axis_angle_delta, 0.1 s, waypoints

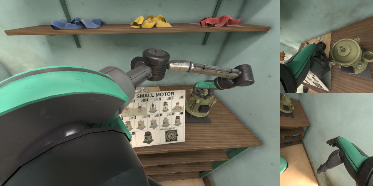R 259 -376 481, 0 0 -100, 99 14 0, 96, tips 15 -12 123, 21 106 124, 4 106 125, -13 107 122, -28 104 102. L 562 248 208, 0 3 -100, -1 -100 -3, 0, tips 17 -35 106, 19 -56 108, 7 -44 67, -10 -42 60, -21 -40 54. Base. Head 57 39. Camera 50 72 585, 42 65 -63, 84 -55 -1

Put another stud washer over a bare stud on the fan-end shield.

right position: 0.0 0.0 0.0
left position: 0.1 -0.1 -0.2; rotation: -0.52 -0.49 -0.70 0.1; gripper: 0.0; thumb: 0.0 -0.2 -0.1; index: 0.1 0.3 -0.2; middle: 0.0 0.0 0.0; ring: 0.0 0.0 -0.1; little: 0.0 0.0 0.0
base: 0.0 0.0 0.0
head: -0.8 0.0
